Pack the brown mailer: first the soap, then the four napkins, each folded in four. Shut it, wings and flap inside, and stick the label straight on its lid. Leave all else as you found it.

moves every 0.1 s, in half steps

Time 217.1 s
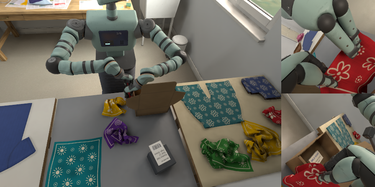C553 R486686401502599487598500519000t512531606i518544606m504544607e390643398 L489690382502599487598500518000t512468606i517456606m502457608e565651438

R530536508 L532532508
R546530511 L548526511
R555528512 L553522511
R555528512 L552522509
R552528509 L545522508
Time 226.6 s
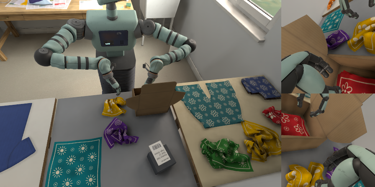C553 R465695397501600500563500422030t513518604i518560606m503561605e380631399 L514695400500600501536499593030t513482604i518439605m504440605e584647464

R450496490499534503500 L459496504498464501500
R450498490499534503500 L459498504500464500500
R452498491500536500500 L459496504500464500500
R454498491500536500500 L457496504500464500500
R457498492501534502500 L456498503500464500500
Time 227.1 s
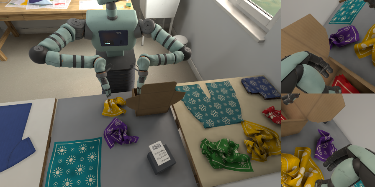C553 R452695394500600500534500406030t513518604i518560606m503561605e374629401 L503695400500600501503499600030t513482604i518439605m504440605e576653451

R459496491500532500500 L458498502500466500500
R468496494500528500500 L466496501500472500500
R478498497499520503500 L475496500500480500500
R489498500499510503500 L486496503
hold
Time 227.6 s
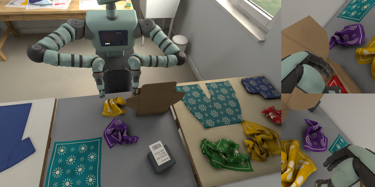C553 R446695392500600500516500401030t513518604i518560606m503561605e373627402 L496695400500600500484500599030t513482604i518439605m504440605e566654439

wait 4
L501498502
R501498502
hold
hold
hold
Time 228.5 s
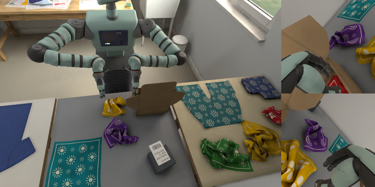C553 R446696392500600500516500401030t513518604i518560606m503561605e373628402 L497695400500600501485499599030t513482604i518439605m504440605e566654440

B501498500
B504490500
B508479500
L491498499499498498500 B512468500
R488500496501500497500 L488498496 B515458500
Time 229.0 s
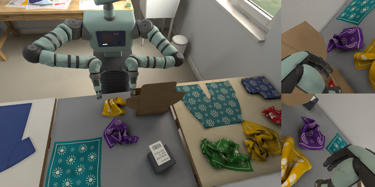C553 R439695388499600500516500401030t513518604i518560606m503561605e365628397 L490695396500600500484500599030t513482604i518439605m504440605e558654435

B518450500
B521445500
B522442500
B522440499
B522441499
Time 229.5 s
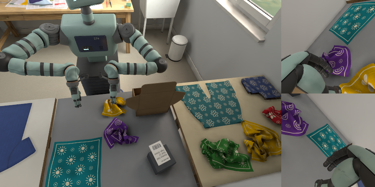C553 R411696371500600500516500401030t513518604i518560606m503561605e337628381 L461696379500600500484500599030t513482604i518439605m504440605e530654419

B521443500
B519448500
B516455500
B513465500
B510475500
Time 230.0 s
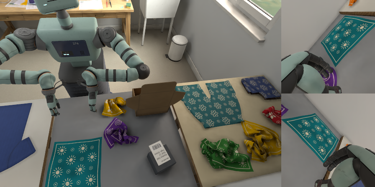C553 R385696357501600500516500401030t513518604i518560606m503561605e312628368 L435695365501600500484500599030t513482604i518439605m504440605e506654405

B506485500
hold
hold
hold
hold
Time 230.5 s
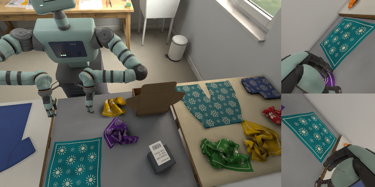C553 R383695356500600500516500401030t513518604i518560606m503561605e309627365 L433695364500600500484500599030t513482604i518439605m504440605e502654403

hold
R500500477 L500498477
R506500451 L504500452
R511504428 L510506426
R514508413 L513508409
